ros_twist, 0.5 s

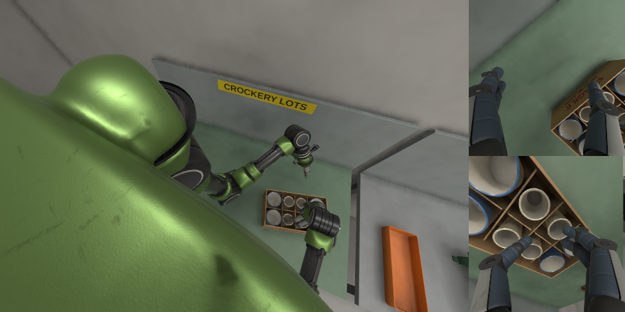R 366 -88 141, -12 14 -98, -99 3 13, 47, tips 0 -32 146, 12 33 147, -12 31 147. L 546 74 213, 32 4 -95, -25 -96 -13, 126, tips 0 75 146, 12 -74 146, -12 -74 146. Base. Camera 78 46 921, 33 34 -88, 72 -70 0

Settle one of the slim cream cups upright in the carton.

right_twist: {linear: {x: -0.004, y: 0.006, z: -0.001}, angular: {x: -0.01, y: 0.03, z: 0.02}}
right_gripper: {position: 0.010}
right_thumb: {thumb_x: 0.000, thumb_y: 0.036, thumb_z: -0.008}
right_index: {index_x: 0.000, index_y: -0.031, index_z: -0.006}
right_middle: {middle_x: 0.000, middle_y: -0.030, middle_z: -0.006}
left_twist: {linear: {x: 0.000, y: 0.000, z: 0.000}, angular: {x: 0.00, y: 0.00, z: 0.00}}
left_gripper: {position: 0.126}
left_thumb: {thumb_x: 0.000, thumb_y: 0.000, thumb_z: 0.000}
left_index: {index_x: 0.000, index_y: 0.000, index_z: 0.000}
left_middle: {middle_x: 0.000, middle_y: 0.000, middle_z: 0.000}
cmd_vel: {linear: {x: 0.000, y: 0.000}, angular: {z: 0.000}}
